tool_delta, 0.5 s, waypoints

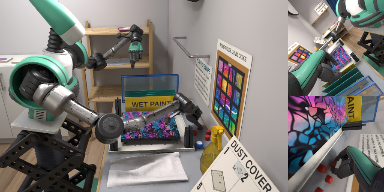R 255 579 1002, 64 77 -3, -10 12 99, 8, tips 15 30 124, 16 61 126, 7 45 63, -10 41 57, -21 41 51. L -68 357 1286, -1 98 -21, 5 21 98, 14, tips 15 -27 125, 15 -67 125, 6 -43 74, -10 -40 66, -21 -39 60. Base. Camera 613, -1 39 92, 100 2 0

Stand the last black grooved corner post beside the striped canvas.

R502501503500500500492t502517495i502483494m500500500r500501499l500501500 L500500500500500500499t500500500i500500500m500499499r500500500l499500500 B500500500
